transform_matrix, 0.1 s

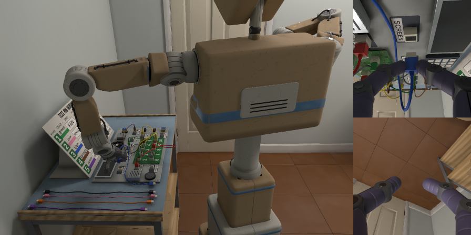R 322 -253 231, 17 4 -98, -26 97 0, 26, tips 0 -21 146, 0 21 147. L 201 517 71, 62 -17 -77, 26 97 0, 9, tips 0 12 145, 0 -13 146. Base. Camera -842 430 772, 88 -16 -45, -20 -98 -5
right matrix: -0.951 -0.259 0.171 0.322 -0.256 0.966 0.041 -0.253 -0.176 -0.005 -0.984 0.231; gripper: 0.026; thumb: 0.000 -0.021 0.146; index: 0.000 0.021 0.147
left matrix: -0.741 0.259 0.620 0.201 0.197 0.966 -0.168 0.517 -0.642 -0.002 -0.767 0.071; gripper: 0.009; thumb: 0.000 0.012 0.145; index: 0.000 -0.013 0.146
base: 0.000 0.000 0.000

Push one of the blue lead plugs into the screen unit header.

right matrix: -0.951 -0.259 0.171 0.321 -0.256 0.966 0.041 -0.254 -0.176 -0.004 -0.984 0.231; thumb: 0.000 -0.022 0.146; index: 0.000 0.022 0.147
left matrix: -0.741 0.259 0.620 0.200 0.200 0.966 -0.164 0.516 -0.641 0.002 -0.767 0.068; gripper: 0.000; thumb: 0.000 -0.016 0.128; index: 0.000 0.028 0.116
